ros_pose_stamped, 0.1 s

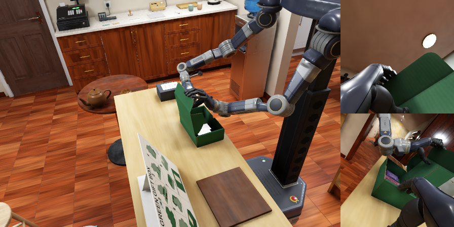R 499 -218 63, 5 40 -92, 8 91 40, 96, tips 15 -12 123, 21 102 125, 4 108 125, -12 107 122, -28 104 102. L 598 -8 243, 100 9 -1, -1 0 -100, 68, tips 15 -7 124, 21 -92 125, 4 -90 125, -13 -91 122, -27 -91 108. Base. Camera 893 949 914, -17 -79 -60, -96 26 -7
right_pose: {position: {x: 0.4989, y: -0.2185, z: 0.0626}, orientation: {x: 0.046, y: 0.978, z: 0.205, w: 0.014}}
right_gripper: {position: 0.0960}
right_thumb: {thumb_x: 0.0154, thumb_y: -0.0120, thumb_z: 0.1231}
right_index: {index_x: 0.0207, index_y: 0.1017, index_z: 0.1250}
right_middle: {middle_x: 0.0038, middle_y: 0.1084, middle_z: 0.1253}
right_ring: {ring_x: -0.0125, ring_y: 0.1068, ring_z: 0.1215}
right_little: {little_x: -0.0277, little_y: 0.1041, little_z: 0.1024}
left_pose: {position: {x: 0.5976, y: -0.0082, z: 0.2432}, orientation: {x: -0.522, y: 0.480, z: -0.476, w: 0.520}}
left_gripper: {position: 0.0684}
left_thumb: {thumb_x: 0.0150, thumb_y: -0.0073, thumb_z: 0.1244}
left_index: {index_x: 0.0212, index_y: -0.0917, index_z: 0.1250}
left_middle: {middle_x: 0.0041, middle_y: -0.0896, middle_z: 0.1251}
left_ring: {ring_x: -0.0128, ring_y: -0.0912, ring_z: 0.1216}
left_little: {little_x: -0.0274, little_y: -0.0912, little_z: 0.1085}
base: {forward: 0.0000, left: 0.0000, turn_left: 0.000}

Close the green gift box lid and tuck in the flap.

right_pose: {position: {x: 0.4984, y: -0.2191, z: 0.0544}, orientation: {x: 0.046, y: 0.981, z: 0.187, w: 0.008}}
right_gripper: {position: 0.0866}
right_thumb: {thumb_x: 0.0150, thumb_y: -0.0115, thumb_z: 0.1230}
right_index: {index_x: 0.0207, index_y: 0.0947, index_z: 0.1270}
right_middle: {middle_x: 0.0038, middle_y: 0.0959, middle_z: 0.1272}
right_ring: {ring_x: -0.0125, ring_y: 0.1069, ring_z: 0.1213}
right_little: {little_x: -0.0276, little_y: 0.1042, little_z: 0.1028}
left_pose: {position: {x: 0.5929, y: -0.0084, z: 0.2350}, orientation: {x: -0.514, y: 0.473, z: -0.483, w: 0.528}}
left_gripper: {position: 0.0703}
left_thumb: {thumb_x: 0.0152, thumb_y: -0.0040, thumb_z: 0.1243}
left_index: {index_x: 0.0212, index_y: -0.0876, index_z: 0.1251}
left_middle: {middle_x: 0.0040, middle_y: -0.0899, middle_z: 0.1251}
left_ring: {ring_x: -0.0118, ring_y: -0.0892, ring_z: 0.1216}
left_little: {little_x: -0.0275, little_y: -0.0916, little_z: 0.1083}
base: {forward: -0.0001, left: 0.0001, turn_left: 0.000}
